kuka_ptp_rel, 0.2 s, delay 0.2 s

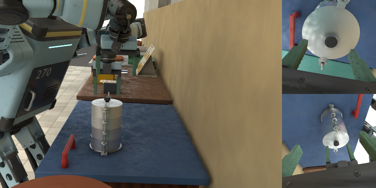R joints -30 141 65 96 137 -80 -71, 468 -155 362, -17 32 -93, -87 -49 0, 110. L joints 128 15 -96 115 99 -79 30, 373 -9 244, 5 -7 -100, 93 38 2, 79. Torso joints 432. Base. Camera 826 -1054 540, -27 93 -25, 95 30 6

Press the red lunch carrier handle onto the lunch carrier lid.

R: PTP_REL {A1 0.16, A2 -0.09, A3 0.05, A4 0.05, A5 0.03, A6 -0.09, A7 0.02}
L: PTP_REL {A1 3.42, A2 1.14, A3 3.45, A4 0.53, A5 0.80, A6 1.62, A7 3.85}
L: GRIP(110.0)
